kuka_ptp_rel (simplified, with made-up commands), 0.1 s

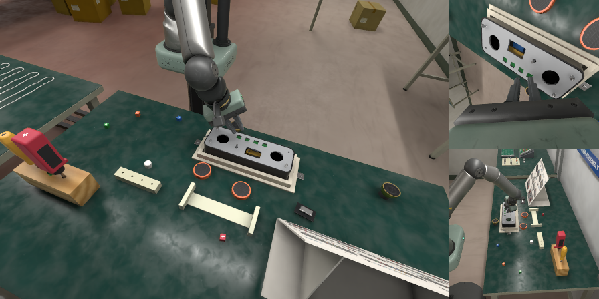R joints -29 43 7 99 35 47 -21, 423 387 110, -30 39 -87, 40 -78 -48, 16. Torso joints 543. Base. Camera 888 486 550, -63 -18 -76, -34 94 6

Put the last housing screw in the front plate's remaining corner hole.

PTP_REL {A1 -0.17, A2 -1.43, A3 -0.16, A4 2.08, A5 -3.08, A6 -1.58, A7 -3.88}
